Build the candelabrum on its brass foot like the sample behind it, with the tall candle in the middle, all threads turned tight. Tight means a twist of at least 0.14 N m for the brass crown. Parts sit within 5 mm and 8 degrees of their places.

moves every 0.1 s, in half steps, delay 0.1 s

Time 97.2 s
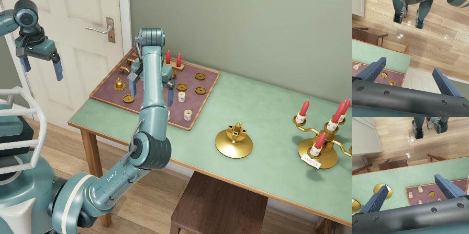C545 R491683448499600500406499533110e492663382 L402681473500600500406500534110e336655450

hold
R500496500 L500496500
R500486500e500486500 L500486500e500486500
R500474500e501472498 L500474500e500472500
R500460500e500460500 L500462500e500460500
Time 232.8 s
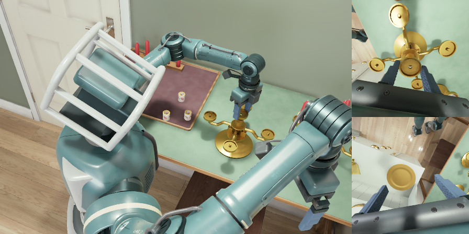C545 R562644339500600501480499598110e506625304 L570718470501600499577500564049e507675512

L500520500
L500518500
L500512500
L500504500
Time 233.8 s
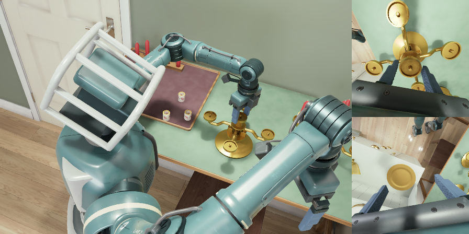C545 R562644339500600501480499598110e506625304 L570723470501600499577500564059e507677513

L500492500
L500480500
L489466509500498500500
L468458525500494500500
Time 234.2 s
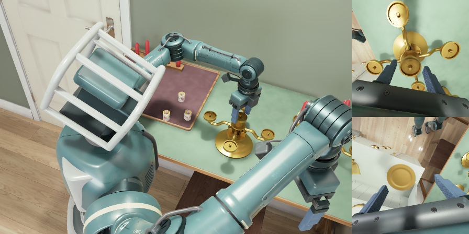C545 R562644339500600501480499598110e506625304 L570722470501600499577500564061e507676513

L445468542500492500484
L424494556500490500500
L416518562499488502500
L415532564500486503500
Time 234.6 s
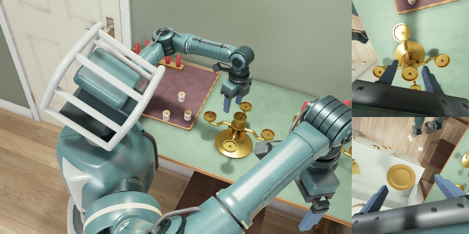C545 R562644339500600501480499598110e506625304 L560715478502600499573499568051e497675520

L416538562502486501500
L416542562502488501500
L420548561499488502500
L423554558499488502500
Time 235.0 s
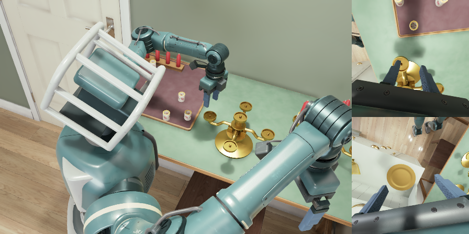C545 R562644339500600501480499598110e506625304 L542723491501600500566499575045e477681529

L432562550502488501500
L446568540502488501500
L463564527500490500500
L481550515500494500500
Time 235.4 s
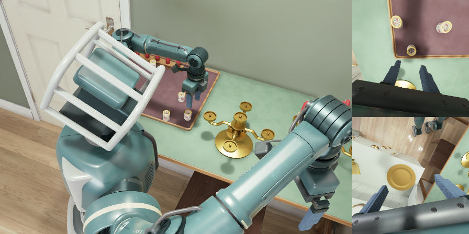C545 R562644339500600501480499598110e506625304 L529733501501600500560500580045e458686532

L493528505
L499512502
L500502500
hold
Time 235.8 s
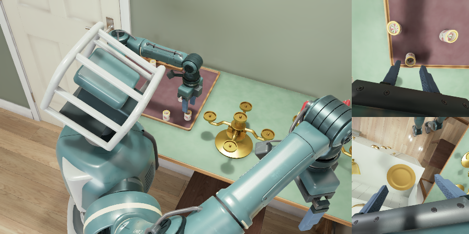C545 R562644339500600501480499598110e506625304 L525742503501600500557500582045e455687532

hold
L501510498
L501524498
L500544500
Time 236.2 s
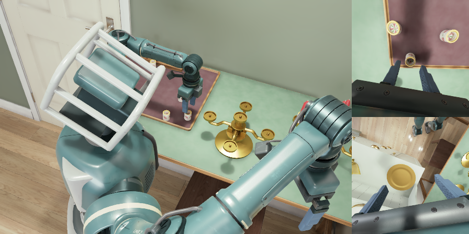C545 R562644339500600501480499598110e506625304 L525743503501600500557500582045e455687532

L500556500
L500548500
L500532500
L500516500
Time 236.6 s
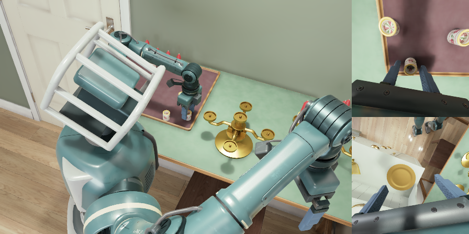C545 R562644339500600501480499598110e506625304 L525754503501600500557500582045e456689532

L500506500
hold
L500500500500500500478
hold
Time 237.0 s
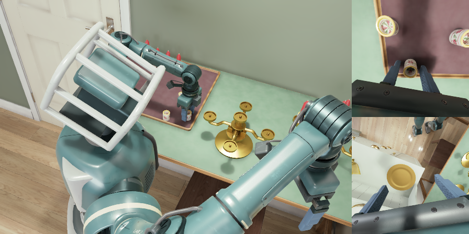C545 R562644339500600501480499598110e506625304 L525755503501600500557500582045e456689532

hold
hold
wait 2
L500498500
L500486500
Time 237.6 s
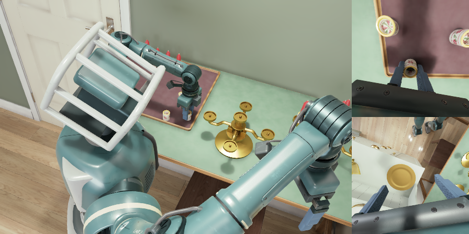C545 R562644339500600501480499598110e506625304 L525755503501600500557500582028e456689532

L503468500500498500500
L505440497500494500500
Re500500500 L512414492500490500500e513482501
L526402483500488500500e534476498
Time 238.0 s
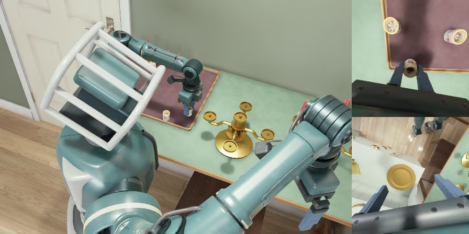C545 R562644339500600501480499598110e506625304 L526748503501600500556500583029e456688532

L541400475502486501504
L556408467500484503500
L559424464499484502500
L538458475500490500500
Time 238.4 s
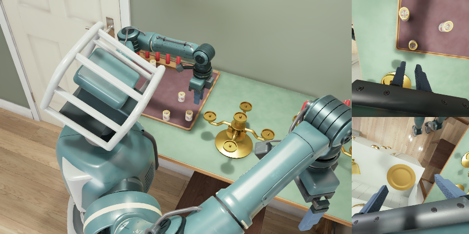C545 R562644339500600501480499598110e506625304 L535726497500600500546500589023e466683531

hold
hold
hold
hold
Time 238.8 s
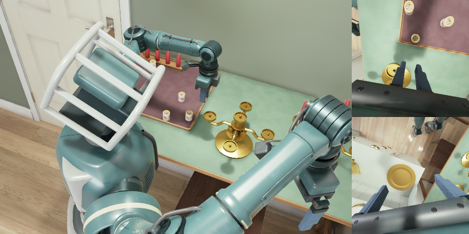C545 R562644339500600501480499598110e506625304 L538723495500600500543500590023e472681530

L495510503500498500522
L486522509500496500500
L474542517500494500500
L463560524498492499500
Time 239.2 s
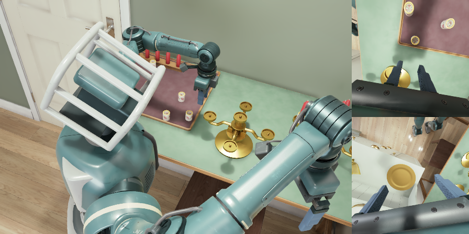C545 R562644339500600501480499598110e506625304 L537726496500600500542500591041e471682530

L458570527498490499500
L459566525500490500500
L470550519500492500500
L481532513
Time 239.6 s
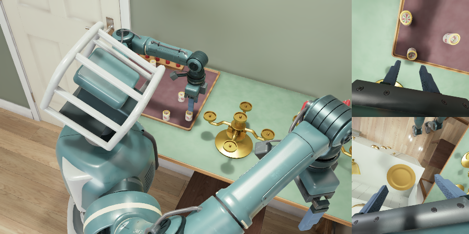C545 R562644339500600501480499598110e506625304 L528739502501600500535500594045e460686532

L492514506500498500500
L496504502
hold
L500500500
L500502500
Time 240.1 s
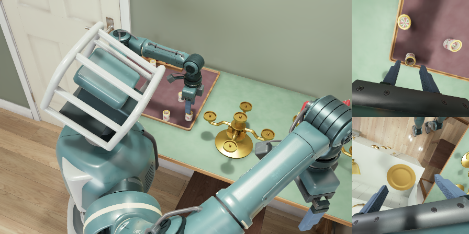C545 R562644339500600501480499598110e506625304 L526742503501600500534500594045e456687532

L500510500
L500524500
L500542500
L503554500
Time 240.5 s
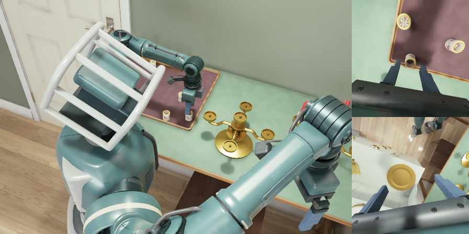C545 R562644339500600501480499598110e506625304 L527746503501600500534500594045e456687532

L500550500
L500534500
L500516500
L500506500
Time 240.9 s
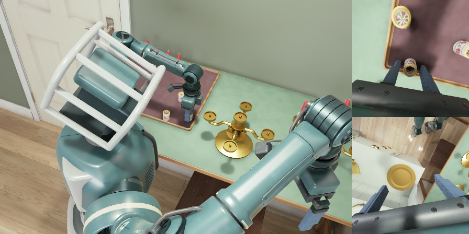C545 R562644339500600501480499598110e506625304 L527755503501600499534500594045e457689532

hold
L500500500500500500478
hold
hold
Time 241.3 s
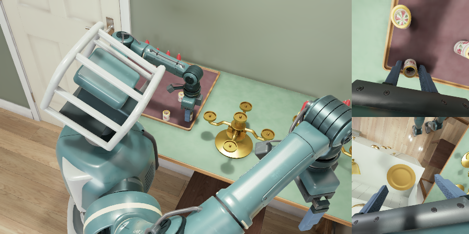C545 R562644339500600501480499598110e506625304 L527755503501600499534500594035e457689532

hold
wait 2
L500496500
L500486500
L501470498
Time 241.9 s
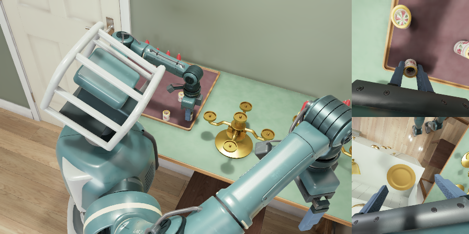C545 R562644339500600501480499598110e506625304 L527755503501600499534500594028e457689532

L505442497500496500500
L512416492500494500500
L524402484500494500500
L538402475502492501500e553472494
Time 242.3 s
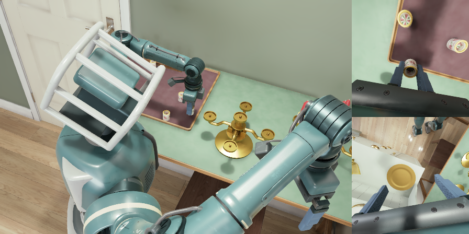C545 R562644339500600501480499598110e506625304 L527746502501600500532500595028e458687532

L553408467502492501500
L565416459502492501500
L573430453499492502500
L582440449500492500500
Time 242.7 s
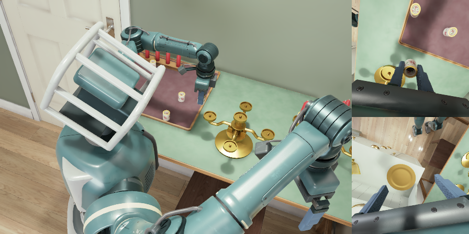C545 R562644339500600501480499598110e506625304 L538724496500600500527500596028e472681530

L587452446500492500500
L590460443501492498500
L591468441501492498500
L594474441500492500500e589474435
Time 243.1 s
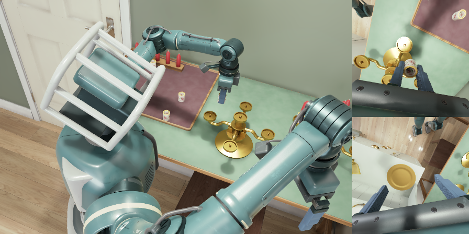C545 R562644339500600501480499598110e506625304 L553714486499600500522500598028e493676522

L594478441500492500500e582472428
L594480441501492498500
L594486441501492498500
L594496441501492498500
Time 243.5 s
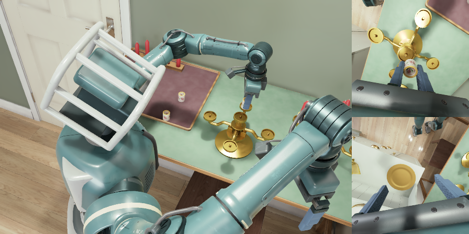C545 R562644339500600501480499598110e506625304 L575708472499600500515500599028e511670507

L587516446500492500500
L575532457501494498500
L546540474501496498500
L522534490
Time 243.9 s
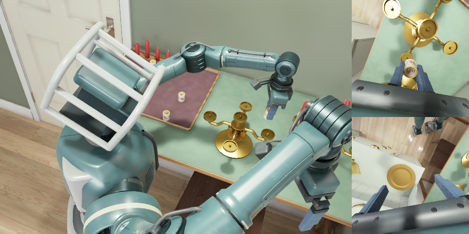C545 R562644339500600501480499598110e506625304 L591709462498600500510500600028e525670487

L507520501
hold
L500502500500498500500
hold
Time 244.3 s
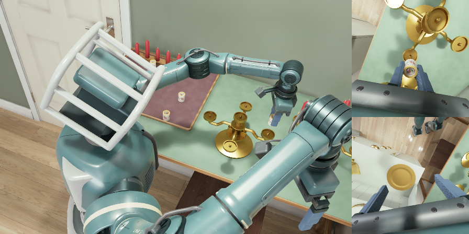C545 R562644339500600501480499598110e506625304 L596715460499600501509499600028e527673485

L499500502500500500500
L499500502
hold
L500502500
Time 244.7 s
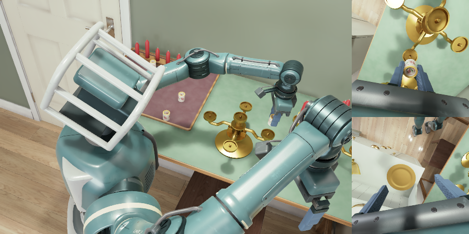C545 R562644339500600501480499598110e506625304 L596715460499600501508499600028e527673485

L500510500
L500520500
L500536500
L500548500
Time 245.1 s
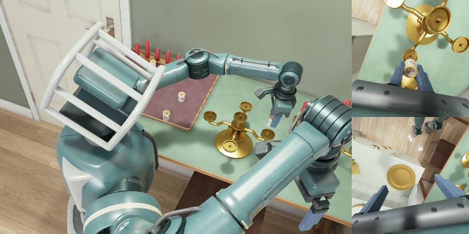C545 R562644339500600501480499598110e506625304 L596717460499600501508499600028e527674485

L500544500e499516507
L500532500e498508506
L500522500
L500520500
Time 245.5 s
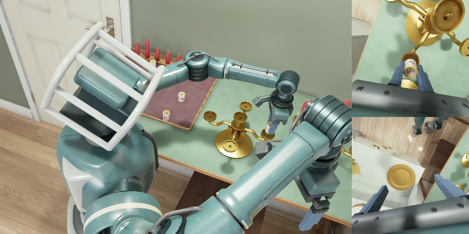C545 R562644339500600501480499598110e506625304 L596725460499600501508499600028e527677487

L499518502
L499516502
L499510502
hold
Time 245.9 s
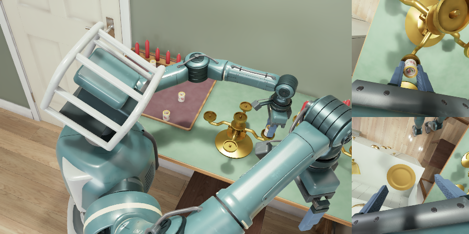C545 R562644339500600501480499598110e506625304 L596729460499600501508499600028e527679488

hold
hold
L500502500500500500512
hold
hold
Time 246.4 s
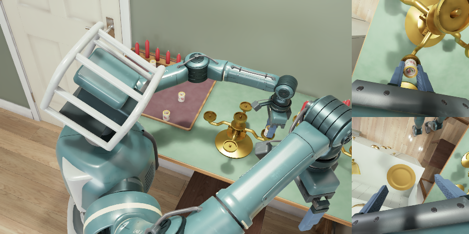C545 R562644339500600501480499598110e506625304 L596730460499600501508499600028e527679488

hold
L500496500
L500484500
L499468502
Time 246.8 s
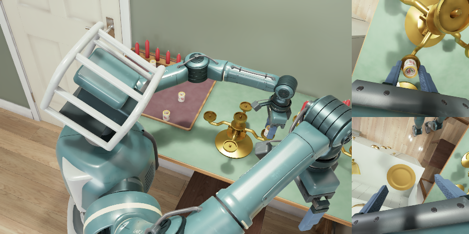C545 R562644339500600501480499598110e506625304 L596729460499600501508499600040e527679488

L490442505500496500500
L478422510500488500505
L448428523500476500500
L420450536500468500500e443474583
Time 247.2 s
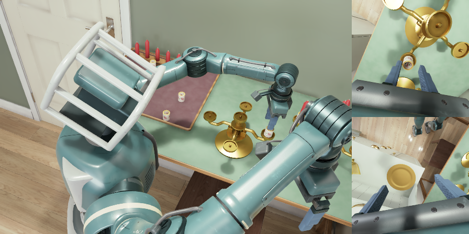C545 R562644339500600501480499598110e506625304 L592717461499600501503499600044e525675489

L404476546498464499500e431486597
L398496549497462500500e423498594
L396510549499460502500
L395518547499460502500
